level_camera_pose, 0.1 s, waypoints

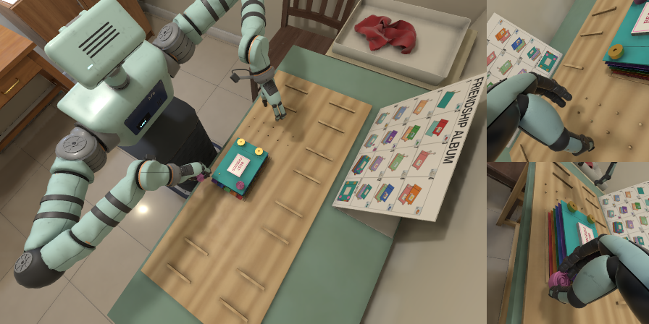R -232 690 226, 1 100 0, 92 -1 39, 20, tips 13 21 104, 18 53 105, 4 54 105. L 15 649 431, 0 100 0, -57 0 82, 57, tips 13 -4 104, 18 -74 105, 3 -74 105. Base. Camera 1551, -12 93 36, 99 13 0
R442673306501600500592499539020t500500500i500500500m500500500 L504662358500600500443500582057t500500500i500500500m500500500 B500500500

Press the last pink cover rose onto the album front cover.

R447669307500600500599500510005t503527490i499483493m500490496 L504662358500600500442500582056 B500500501
